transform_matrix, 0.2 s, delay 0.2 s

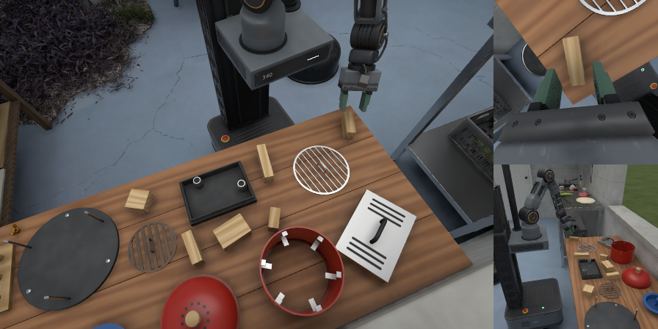R 400 117 836, 42 -26 -87, -51 -86 1, 47. Base. Camera 742 -362 1434, -46 17 -87, 44 90 -6
matrix: 0.749 -0.509 0.424 0.400 -0.437 -0.860 -0.262 0.117 0.498 0.011 -0.867 0.836; gripper: 0.047
base: 0.000 0.000 0.000

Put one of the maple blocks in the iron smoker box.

matrix: 0.752 -0.504 0.425 0.418 -0.432 -0.864 -0.259 0.111 0.497 0.011 -0.867 0.816
base: 0.000 0.000 -0.001
